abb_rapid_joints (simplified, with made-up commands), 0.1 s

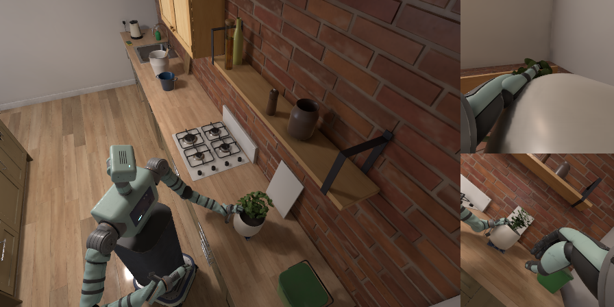R joints 11 58 -11 125 103 -48 -5, 397 -172 295, 22 52 -83, 54 64 55, 14, tips 13 26 105, 18 53 105, 3 53 105. L joints 19 12 4 54 -17 71 -14, 573 297 195, 99 -4 10, 10 7 -99, 0, tips 55 -81 67, 19 -36 50, 4 -35 50. Torso joints 451. Camera 697 -513 1590, -21 65 -73, 94 34 3
T_ROB_R: MoveAbsJ [11.1,58.2,-10.8,125.1,103.0,-48.2,-5.1], v10, fine, tool0;
T_ROB_R: g_MoveTo 14.2;
T_ROB_R: Set_thumb [12.9,26.0,104.6];
T_ROB_R: Set_index [17.5,52.7,105.3];
T_ROB_R: Set_middle [3.4,53.0,104.9];
T_ROB_L: MoveAbsJ [19.1,11.6,3.7,53.6,-17.4,70.9,-13.8], v10, fine, tool0;
T_ROB_L: g_MoveTo 0.0;
T_ROB_L: Set_thumb [54.7,-80.7,66.7];
T_ROB_L: Set_index [19.0,-36.3,49.6];
T_ROB_L: Set_middle [4.1,-34.6,50.0];
Set_torso [451.4];

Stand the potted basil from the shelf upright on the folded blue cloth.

T_ROB_R: MoveAbsJ [11.0,58.2,-10.8,125.2,103.0,-48.2,-5.1], v10, fine, tool0;
T_ROB_R: Set_thumb [12.8,26.1,104.6];
T_ROB_R: Set_index [17.4,53.1,105.0];
T_ROB_R: Set_middle [3.5,53.1,105.2];
T_ROB_L: MoveAbsJ [15.6,10.9,3.6,59.4,-15.9,63.5,-11.2], v300, fine, tool0;
T_ROB_L: Set_thumb [54.2,-80.7,67.1];
T_ROB_L: Set_index [19.4,-39.7,47.4];
T_ROB_L: Set_middle [4.1,-38.4,45.4];
